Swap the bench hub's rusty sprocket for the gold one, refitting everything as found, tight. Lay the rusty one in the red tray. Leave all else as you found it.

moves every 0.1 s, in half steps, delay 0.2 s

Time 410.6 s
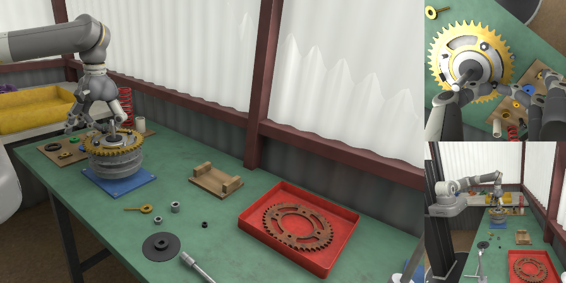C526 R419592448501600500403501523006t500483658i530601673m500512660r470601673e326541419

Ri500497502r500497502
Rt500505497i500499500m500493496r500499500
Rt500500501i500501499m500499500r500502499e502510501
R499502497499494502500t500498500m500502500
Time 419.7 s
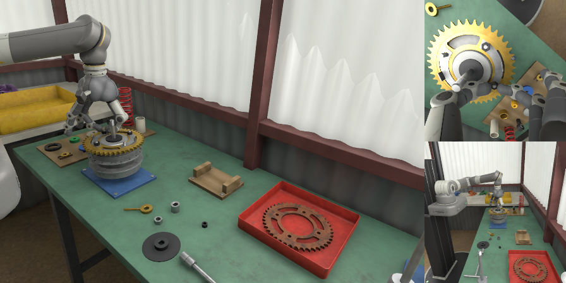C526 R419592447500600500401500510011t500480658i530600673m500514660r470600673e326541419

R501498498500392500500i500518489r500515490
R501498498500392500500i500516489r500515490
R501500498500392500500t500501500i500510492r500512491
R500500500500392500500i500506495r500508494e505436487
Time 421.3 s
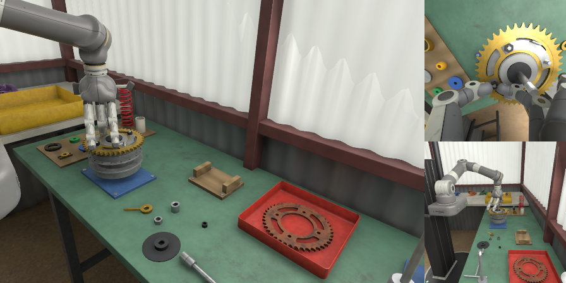C526 R419592447500600500534500406007t500483659i530625657m500513660r470624657e330500412

R501502498498592499500t500503497i500496504m500496497r500496503
R500502500498606499500t500505498i500493506m500495497r500494505e482578517
R500500500500608500500t500506498i500493506m500494497r500492506
R500500500502608501500i500495504m500493497r500493506
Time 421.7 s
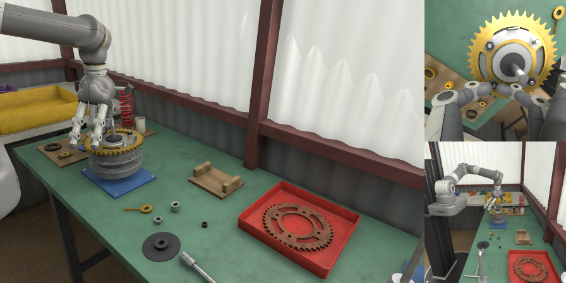C526 R419592447500600499483500401007t500482658i530623658m500512660r470622659e328508414

R500502500500610500500t500506497i500494504m500492496r500492506
R500502500500610500500i500494504m500491495r500492505
R500502500500608500500t500507496i500493505m500490495r500495503e504582512
R500502500500608500500i500492505m500490494r500494503
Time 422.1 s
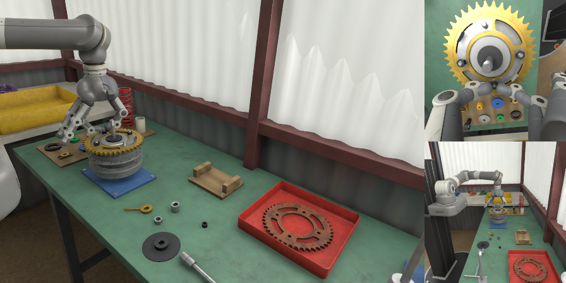C526 R419592447500600500415500447006t500483659i530615665m500512660r470613666e325525417

R501502498500600500500t500508496i500492505m500489494r500494503
R501502498501562503500t500508495i500494504m500488493r500494504
Rt500509495i500494503r500495503
R501502498500502500500i500495503m500487493r500495503
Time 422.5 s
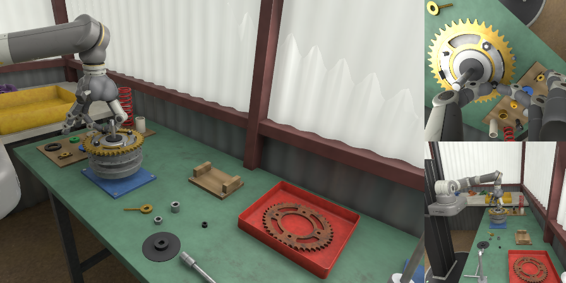C526 R419592448501600500402501520006t500483659i530606671m500512660r470605670e326542419

Rt500510495i500495502m500486492r500495503
Rt500510494i500495502m500485491r500495503
Rt500508496i500497501m500489494r500497501
Rt500502499i500501500m500496498r500501499
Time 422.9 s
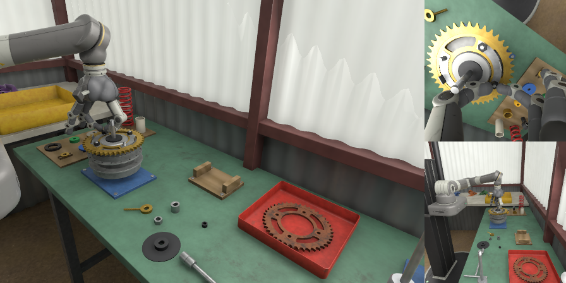C526 R419592448500600500403500524006t500483659i530600674m500513660r470600674e327544419

R501502498499498502500t500499500i500504499m500501500r500503498
R501502498499492502500t500497500i500503499m500502500
R501502498500478500500t500496500m500504500r500502499
R499500497500442500500
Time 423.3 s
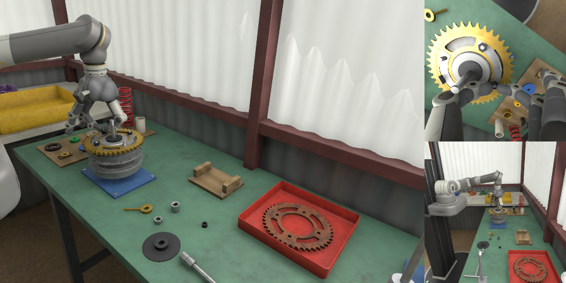C526 R419592447500600500403500523007t500483658i530601674m500513660r470599674e327543419

R499500497500408500500t500499500i500502499m500503500r500502499
R501498498500394500500i500512492r500512493
R501498498500392500500t500501500i500516490r500518489
R500500500500392500500i500516489r500518488
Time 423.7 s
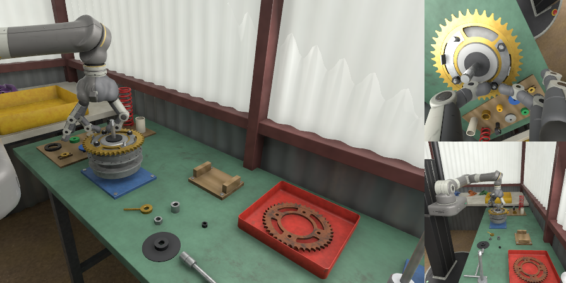C526 R419593447499600500404499471014t500479658i530602673m500517660r470601673e326535419

R500500500501394498500i500512491r500512491
R501498498501394498500i500508493r500507494
R503498497500392500500t500501499
R503500499500392500500e517432485
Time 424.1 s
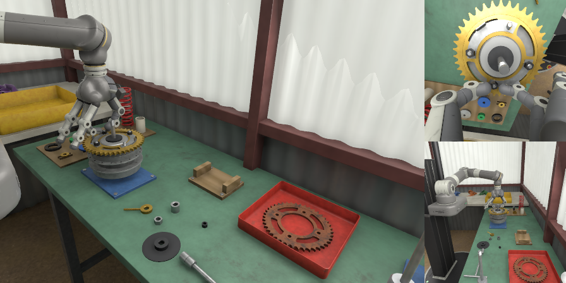C526 R419593447500600500457500410013t500480658i530621661m500517660r470621660e326518416

R502500501500400500500
R500500500500440500500
R500498500501482498500
R500500500501498498500
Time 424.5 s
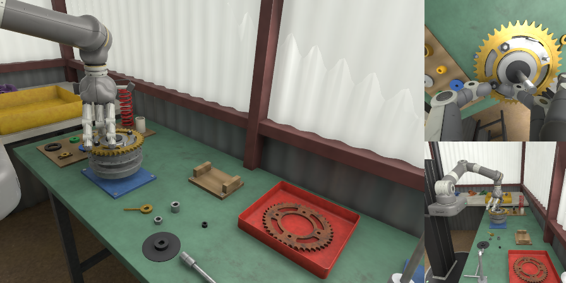C526 R420592447499600500532500405013t500481658i530624657m500517660r470624658e330502413

Rr500501499
hold
Rt500504500m500496500
Rt500505500m500495500
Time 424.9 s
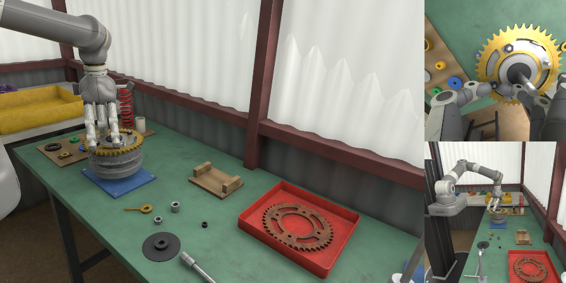C526 R420593447500600500535500406013t500481658i530624657m500517660r470624657e330501412

R500500500500502500500t500499500m500495500
R501500498500508500500t500499500m500495500
R501500498500522500500t500501499m500498499
R498500499500556500500t500504498i500497503m500497498r500496504
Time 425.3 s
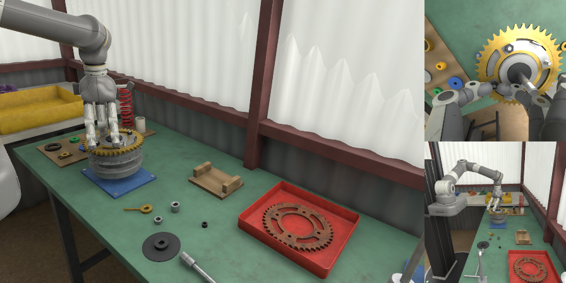C526 R420592447500600500534500406007t500482658i530624657m500513660r470625657e330501412

R498500499500590500500t500505498i500494505m500497498r500495505
R498500499500606500500t500505498i500493506m500495498r500493506
R500500500499608502500t500506498m500494497e488580519
R500502500499608502500t500506497i500494505
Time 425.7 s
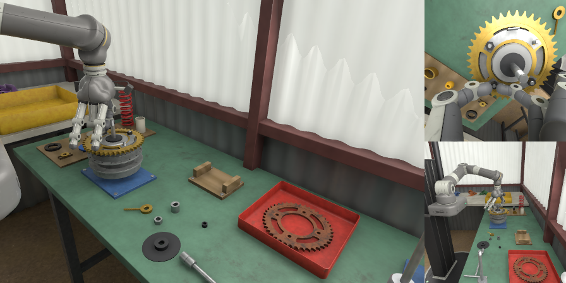C526 R419592447500600500483500401007t500482658i530620661m500512660r470621660e327509414

R500502500500608500500t500507497i500494504m500492496r500495504
R500502500500608500500i500496503m500491495r500494505
R500502500500608500500t500507496i500497502r500494504
R500502500500608500500t500508496i500495503m500490494r500498502
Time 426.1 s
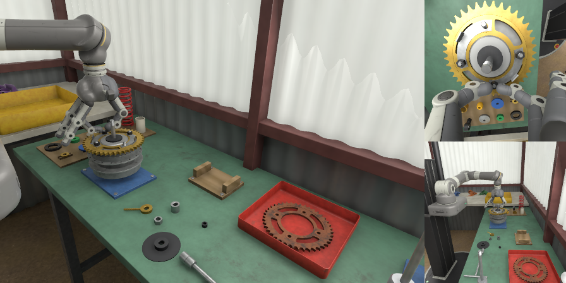C526 R419592447500600500415500447006t500483659i530613666m500512660r470616665e325526417

R500502500500600500500
R501502498502560501500t500509495i500495503m500488493r500497502
R501502498501520503500i500494504m500487493r500497502
R501502498499502502500i500493504m500487492r500497502
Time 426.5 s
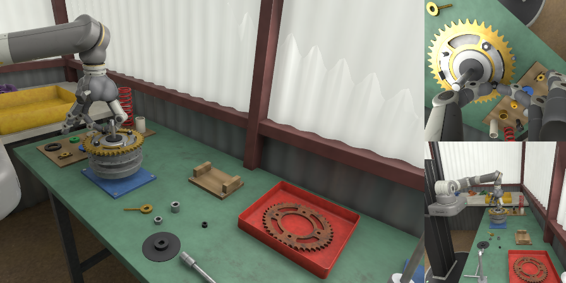C526 R419592448501600500402501520006t500483658i530608669m500512660r470612667e326542419

Rt500510494m500486492r500496502
Rt500508496i500498501m500489494r500497502
Rt500503499i500502499m500496498r500501500
R501502498500496500500t500499500i500503498m500501500r500503498
R501502498500490500500t500498500m500502500
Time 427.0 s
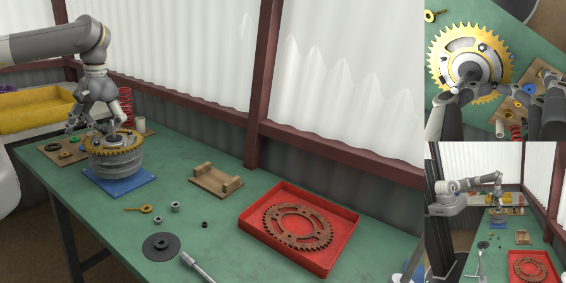C526 R419592448500600500403500524006t500483658i530602673m500512660r470607671e327543419

R501502498500478500500t500496500i500502499m500504500
R501500498500442500500
R499500497500408500500t500498500i500503499m500503500r500502499
R499498497500394500500t500500499i500510493r500508494
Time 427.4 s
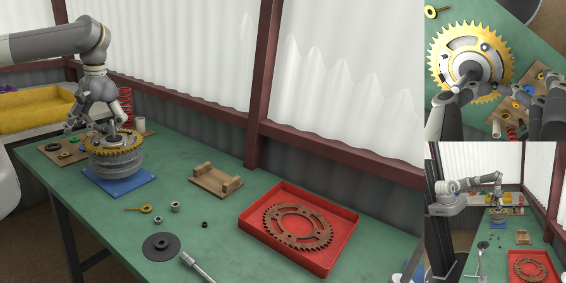C526 R419593447500600500401500516010t500481658i530604671m500514660r470609669e326542419

R501498498500392500500i500514490r500511492
R502500501500392500500t500501500i500512491r500511491
R500500500500392500500t500501500i500510492r500508494
R501498498500392500500i500506495
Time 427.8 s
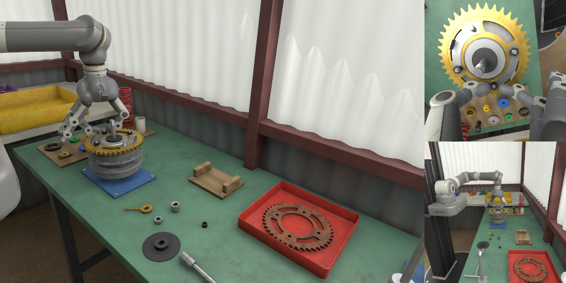C526 R419593447500600500418500443014t500480658i530613666m500517660r470616664e325526417

R502500496500392500500r500503497e510434487
R503500499501394498500i500502498
R502500501501402498500
R500498500500440500500
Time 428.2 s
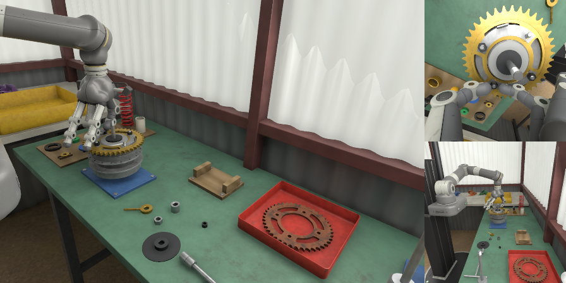C526 R419593447499600500488500401013t500480658i530623658m500517660r470623658e328509415

R500498500500480500500
hold
hold
Rt500504500m500496500
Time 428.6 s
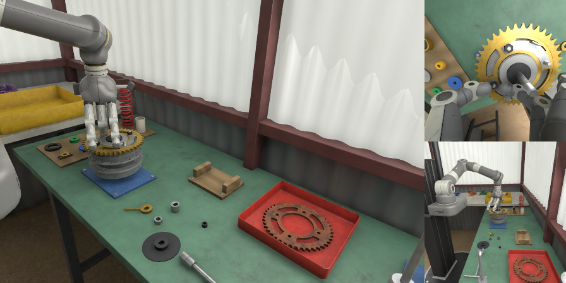C526 R420593447499600500535500406013t500480658i530624657m500517660r470624657e330500412

R503500499500504500500t500505500m500495500
R501500498500508500500t500505500i500501500m500495500
R501500498500520500500t500499500m500495500
R501500498500556500500t500500499m500499500
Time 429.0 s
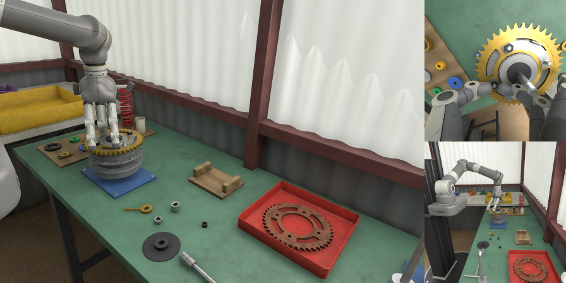C526 R420592447500600500534500406009t500482658i530624657m500514660r470624657e330500412

R499502497498592499500t500503497i500497502m500495497r500498502
R498502499498606499500t500505497i500494505r500494505
R498502499500608500500t500506497i500493506m500494496r500493506e485582515
R500502500502608501500i500493505m500493496r500492506
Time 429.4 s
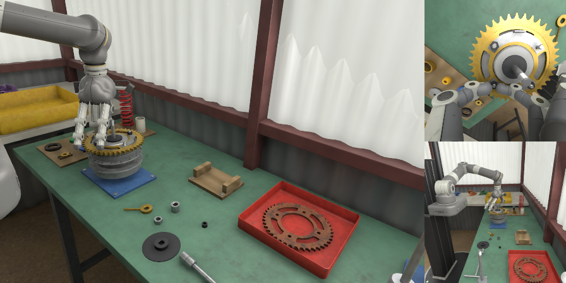C526 R419592447500600500493500400007t500482658i530624657m500512660r470624658e328508414

R500500500500608500500t500507497i500492506r500492506
R500500500500608500500i500492506m500492496r500493505
R500502500500608500500t500507496i500494505m500491495r500493505
R500502500500608500500t500507496i500492505m500490495r500494504
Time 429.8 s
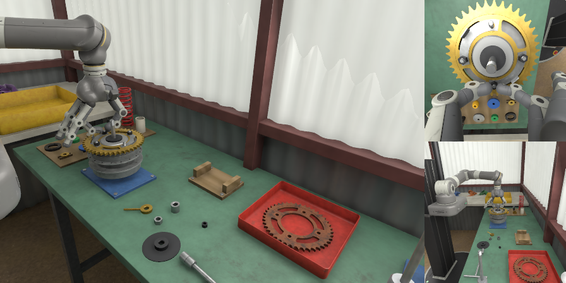C526 R419592447500600500428500430006t500482658i530616664m500512660r470616664e325526417

R502502501499600502500t500508496i500495503m500489494r500494503
R502502501501560503500
R501502498502520501500t500509495i500495503m500488493r500495503
Ri500494503m500487493r500494503
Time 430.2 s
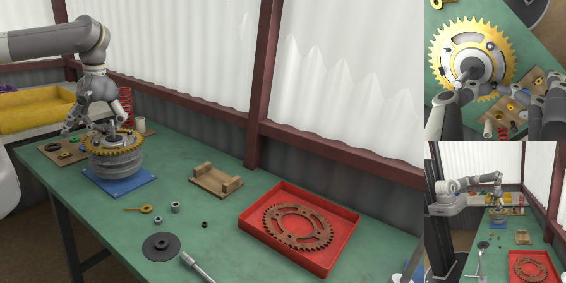C526 R419592447500600500401500515006t500483658i530606670m500512660r470607670e326541419

Rt500510495i500494503m500486492r500493504
Rt500507496i500497501m500489494r500496502
Rt500503499i500502499m500496498r500502499
R501502498500496500500t500499500i500504498m500501500r500505498
